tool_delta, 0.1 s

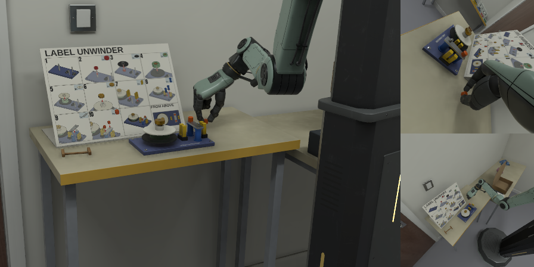R 36 481 1660, -9 96 28, -95 1 -31, 2, tips 19 41 149, 21 71 150, 8 53 80, -14 49 72. Base. Camera 1372, 1 31 95, 100 -4 0

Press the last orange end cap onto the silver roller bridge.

R526512469499500496498t501507498i501492498m500501498r500501498 B500500500
